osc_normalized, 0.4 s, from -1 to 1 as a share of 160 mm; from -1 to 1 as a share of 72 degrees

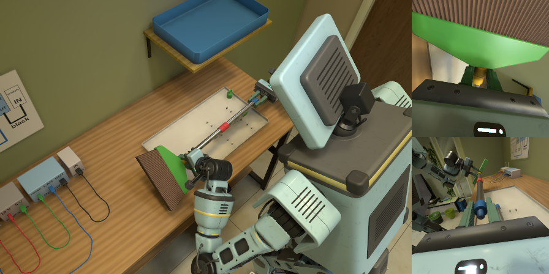R 502 -180 150, -3 100 0, 100 3 -2, 26. L 486 244 162, 77 1 -63, 63 0 77, 26. Base. Camera -15 726 1285, 38 -45 -81, -71 -71 6

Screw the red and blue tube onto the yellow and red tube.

[-0.005, -0.003, 0.002, -0.003, 0.137, -0.003, 0.15, 0.000, -0.003, 0.001, 0.003, 0.000, -0.002, 1.00, 0.000, 0.000, 0.000]
